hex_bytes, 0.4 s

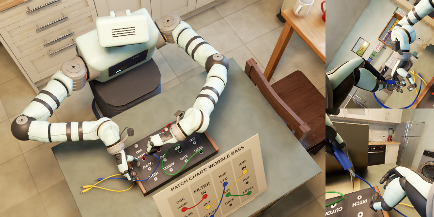R -114 1299 385, 67 73 -14, -17 -4 -99, 16, tips 14 20 90, 14 59 91, 6 36 62. L -69 1188 421, -44 83 -34, 79 54 30, 0, tips 11 -30 105, 14 -44 106, 5 -37 55. Base. Camera 1414, -2 89 45, 100 2 0

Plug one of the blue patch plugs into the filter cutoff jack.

7B08268CA7C77F87D0CF0800800800800800800800800800715A0E81A4F55F88FEFFF800800800800800800800800800800800800
